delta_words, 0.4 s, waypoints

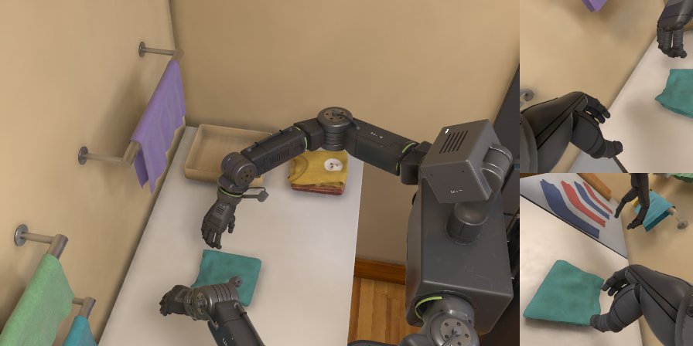R -93 1186 832, 2 100 6, -57 6 -82, 42, tips 13 12 105, 18 66 105, 3 66 105, -10 66 103, -23 69 92. L -168 1138 599, -6 100 4, 83 7 -55, 41, tips 13 -13 105, 18 -66 105, 3 -66 105, -11 -66 102, -23 -68 92. Base. Camera 2121, 0 75 67, 100 0 0

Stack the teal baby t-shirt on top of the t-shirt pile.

R right 35 up 1 near 15 tipaway 4 ccw 29 tipright 2 close 1t500500500i500500500m500500500r500499500l500499500 L right 0 open 1t500500500i500500500m500500500r500501501l500500500 B500500500
